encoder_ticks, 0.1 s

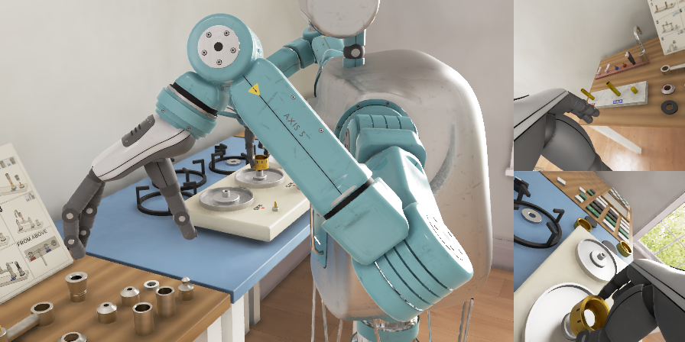R joints 27 103 -38 132 76 -103 165, 256 -501 107, 0 0 -100, -61 -79 0, 28, tips 15 17 124, 15 75 125, 6 45 63. L joints 13 81 43 115 79 -105 29, 389 488 342, 0 0 -100, -97 -25 0, 96, tips 15 12 123, 21 -106 124, 4 -106 125. Torso joints 262. Base. Camera 250 1107 628, 1 -95 -33, -100 0 -2
2356,3214,1614,3546,2914,878,3928,28,15,17,124,15,75,125,6,45,63,2197,2971,2532,3360,2947,858,2382,96,15,12,123,21,-106,124,4,-106,125,262,0,0,2048

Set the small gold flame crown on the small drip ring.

2344,3204,1602,3540,2891,891,3929,13,16,31,122,17,61,124,6,45,63,2197,2971,2532,3360,2947,858,2382,96,15,12,123,21,-106,124,4,-106,125,262,0,0,2048
